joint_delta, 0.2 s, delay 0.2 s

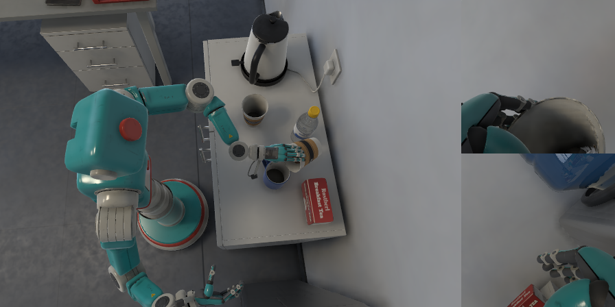R joints -9 26 56 125 -85 58 -121, 295 -294 237, 59 80 11, 81 -58 -10, 63, tips 10 -8 81, 14 69 82, 3 70 83, -8 70 80, -19 69 68. L joints 79 21 -94 84 -23 -57 92, 515 6 158, 83 0 -56, -55 26 -80, 63, tips 10 14 79, 14 -70 82, 3 -71 81, -8 -64 81, -19 -65 69. Torso joints 329. Camera 307 -246 1018, 3 31 -95, 100 -9 0

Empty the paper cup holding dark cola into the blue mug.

L476489482485396474520496t499492502i499508502m500499500r500502500l500500500
